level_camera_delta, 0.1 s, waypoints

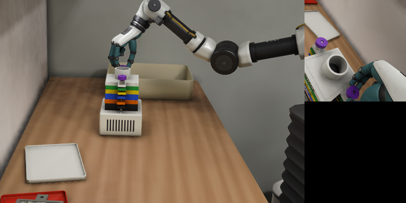R -80 418 1737, 0 100 0, -89 0 -46, 22, tips 14 30 124, 24 68 126, 6 67 126, -9 40 66, -21 39 59. Base. Camera 623, 1 30 95, 100 -5 0

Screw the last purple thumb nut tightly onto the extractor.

R501500499500536500482t503522491i498487496m499487495r500500498l500500498 B500500500
